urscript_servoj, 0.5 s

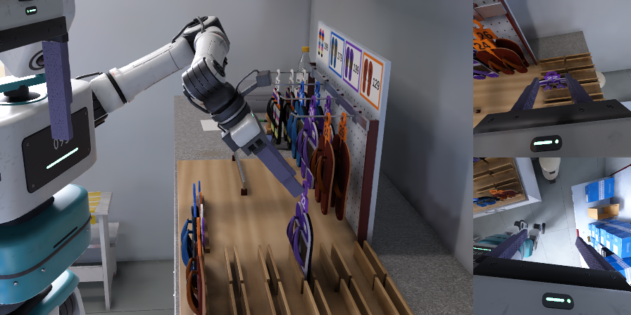R joints -2 140 39 86 -35 115 -151, 311 -312 1345, 0 0 -100, 0 -100 0, 128. L joints 121 34 -103 113 -104 91 99, 528 172 1134, 59 24 -77, 37 -93 0, 68. Torso joints 391. Base. Camera 702 -836 1572, -25 90 -36, 96 28 1
servoj([-0.0374, 2.4453, 0.6832, 1.5039, -0.6131, 2.0107, -2.6331]) # right
rq_move(0) # right
servoj([2.1190, 0.5853, -1.8004, 1.9785, -1.8093, 1.5805, 1.7329]) # left
rq_move(119) # left
set_torso([0.391])
set_base([0.000, 0.000, 0.0000])

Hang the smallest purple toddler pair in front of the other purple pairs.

servoj([-0.0369, 2.4445, 0.6830, 1.5064, -0.6132, 2.0094, -2.6320]) # right
servoj([2.0666, 0.5928, -1.8681, 1.9442, -1.8866, 1.5022, 1.7240]) # left
set_base([0.000, 0.000, -0.0004])
